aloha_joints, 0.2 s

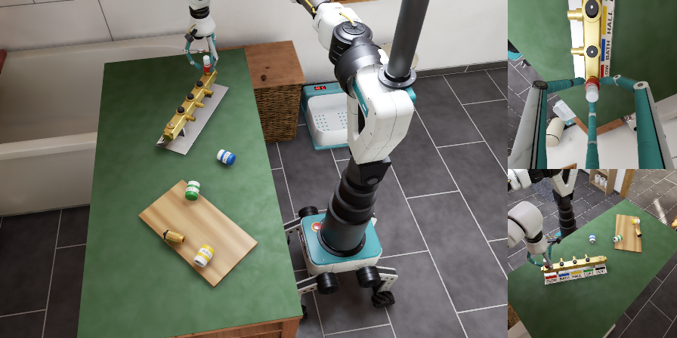R joints 96 81 -78 101 -88 104 -99, 450 -435 980, 0 -1 -100, 48 -88 1, 35, tips 0 -24 199, 21 12 199, -21 12 199. Torso joints 296. Base. Camera 446 681 1891, -8 -58 -81, -99 15 -1
[1.669, 1.413, -1.354, 1.759, -1.537, 1.807, -1.720, 0.20, 0.000, -0.024, 0.199, 0.021, 0.012, 0.199, -0.021, 0.012, 0.199, 0.296, 0.000, 0.000, 0.000]

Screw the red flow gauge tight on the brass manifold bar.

[1.650, 1.417, -1.333, 1.764, -1.539, 1.804, -2.348, 0.20, 0.000, -0.024, 0.199, 0.021, 0.012, 0.199, -0.021, 0.012, 0.200, 0.296, 0.000, 0.000, 0.000]
